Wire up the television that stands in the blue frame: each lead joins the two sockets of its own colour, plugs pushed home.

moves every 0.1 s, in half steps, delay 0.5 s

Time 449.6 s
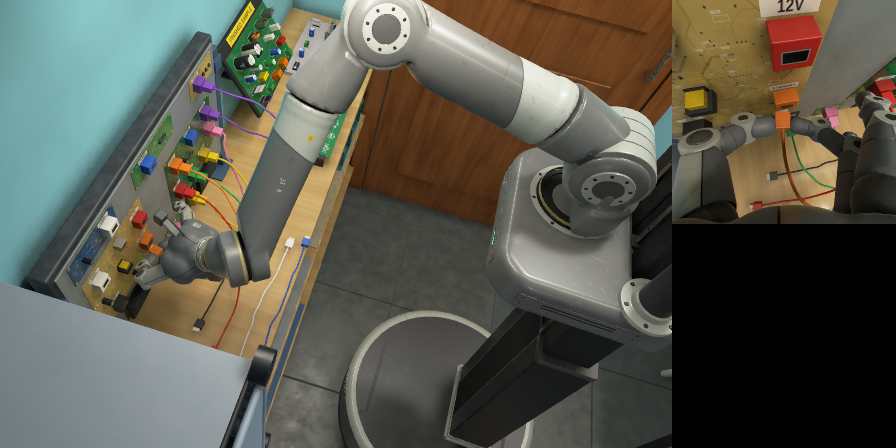C556 R439735384436567538550500587013t500479657i530596676m500516661r470595676e526611403

R501500502515496531500
R500500500516496532500
R502500499515496531500
R506502498509498518500
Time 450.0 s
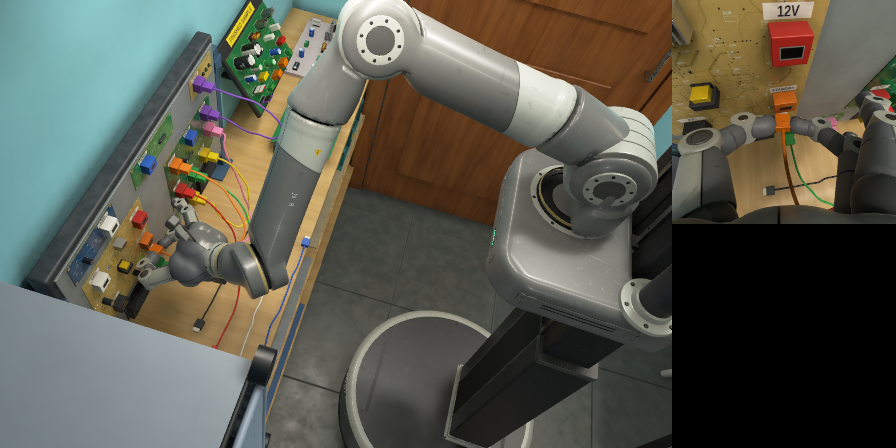C556 R439734385425552541547500588013t500479657i530596676m500516661r470595676e523615400

R512504498
R511502500501500502500
hold
R500502500
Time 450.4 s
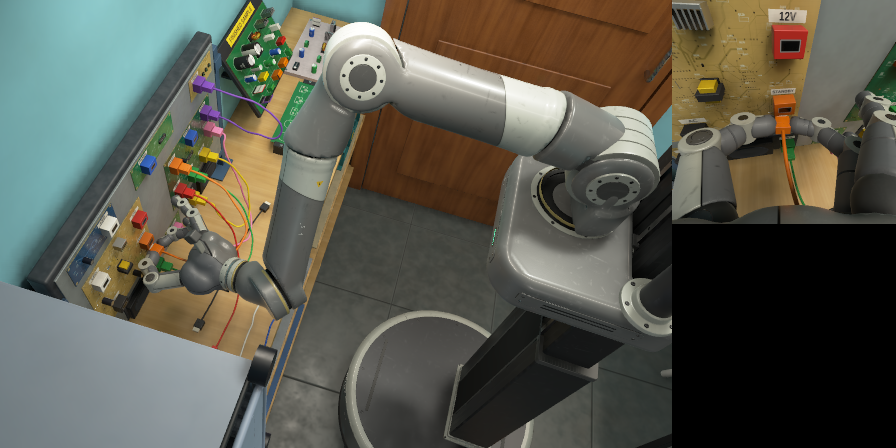C556 R438733385414528543544500590013t500479657i530596676m500516661r470595676e520626396

hold
Rt500506498m500489495r500501500
R506496500500498500500t500512494i500505498m500480488r500505498
R511492500500492500500t500519489m500470479
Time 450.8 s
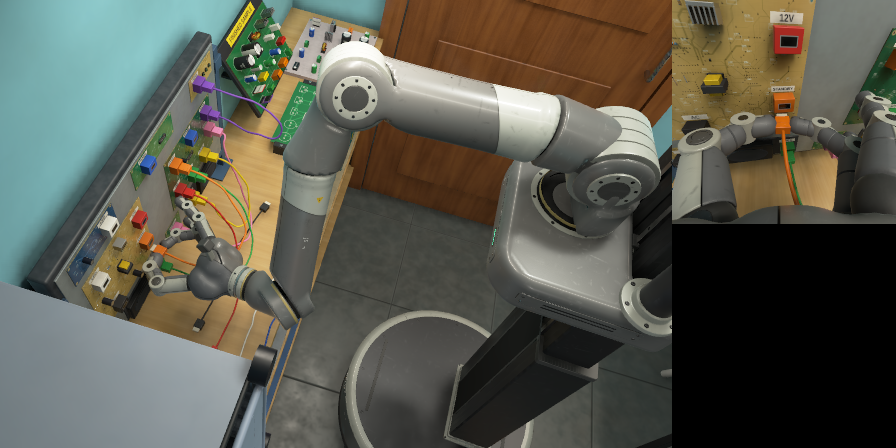C556 R440734385411519542543500590013t500479657i530596676m500516661r470595676e519631394

R511486502500486500500t500521487i500502499m500467475r500501499
R508482505500484500500t500521487i500499500m500467476r500498501
R504486505500488500500r500497501
Ri500497501r500497501
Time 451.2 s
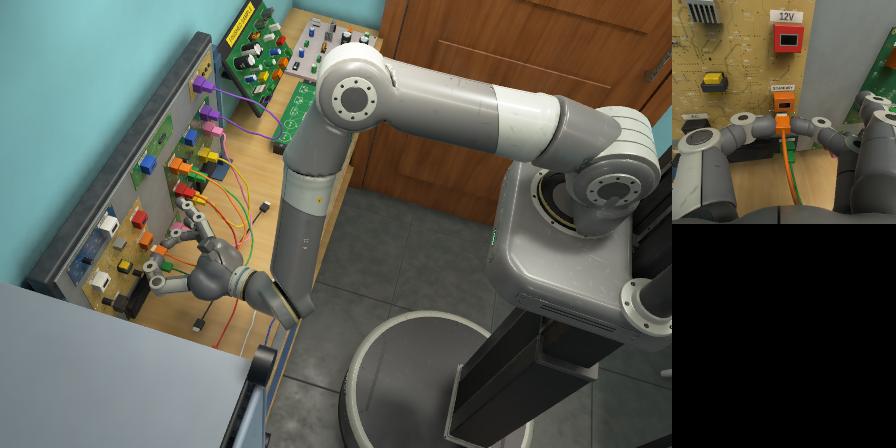C556 R440734385411519542543500590013t500479657i530596676m500515661r470596676e519631394

Ri500497501
hold
hold
R497500503500498500500
